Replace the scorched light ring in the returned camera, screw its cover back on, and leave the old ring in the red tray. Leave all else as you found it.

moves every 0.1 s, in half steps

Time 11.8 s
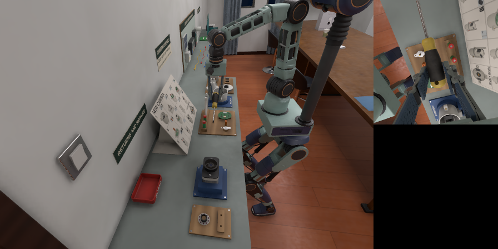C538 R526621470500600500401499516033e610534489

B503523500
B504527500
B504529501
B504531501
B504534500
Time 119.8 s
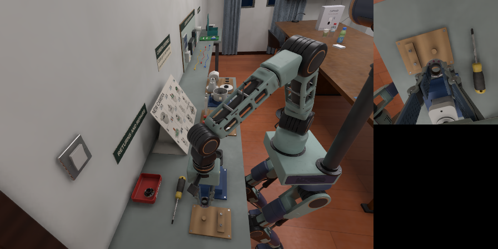C538 R503649345499600500401499516025e574544385

R516430567
R519460583500500498500
R523484593
R525496597
R525500595
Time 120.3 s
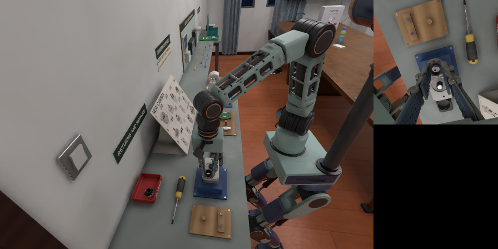C538 R509638368499600499401500516025e585537400

R518510575
R512516548
R505512524
hold
R500500500
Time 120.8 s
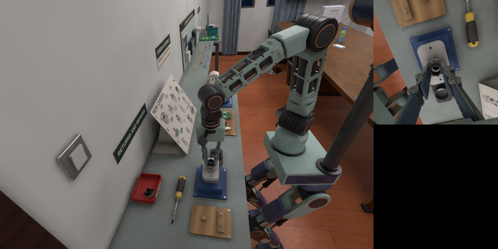C538 R512641380500600500401500516025e589536405

hold
hold
R500504500
R500508500
R500512500
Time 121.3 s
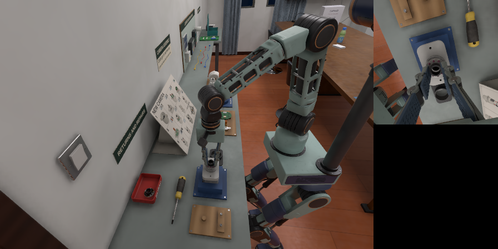C538 R512642380500600500401500516025e588536404

R500512500
R500512500
R500512500
R500512500
R500512500
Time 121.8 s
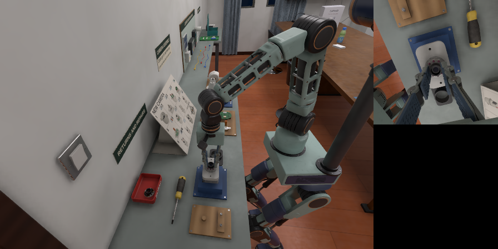C538 R512645380500600500401500516025e587536403

R500510500
R500508500
hold
R500500500
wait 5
R500500500500500500519
hold
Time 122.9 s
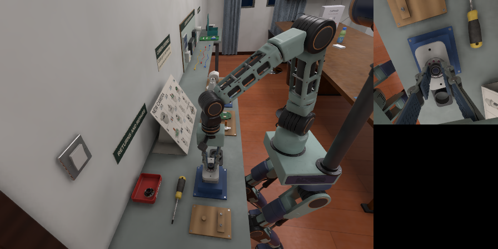C538 R512646380500600500401500516025e587537403

hold
hold
hold
hold
R500482500
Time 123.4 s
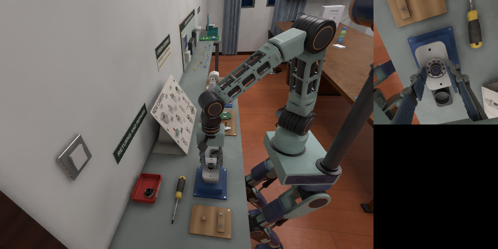C538 R512646380500600500401500516044e587536403

R502466504500500500534
R507466524
R514476550500498500500
R522486575
R525496587500498500500
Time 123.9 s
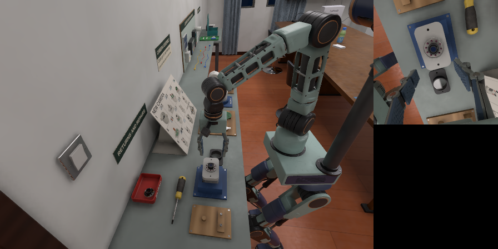C538 R515639392499600500401499515078e593535409

R525510589500498498500
R523524585500496498500
R520546573
R518566561
R514580547
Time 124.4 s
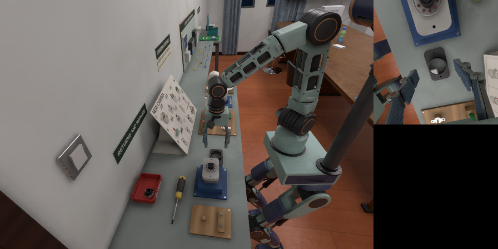C538 R521651412500600499401500513078e596534414

R511582540
R507570526
R504550512
R502528504502500502500
hold
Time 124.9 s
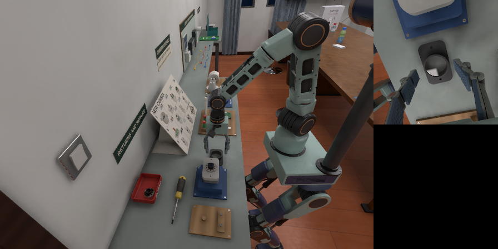C538 R522665417500600500401500513078e587536410

hold
hold
R498514500
R496528500
R498532500
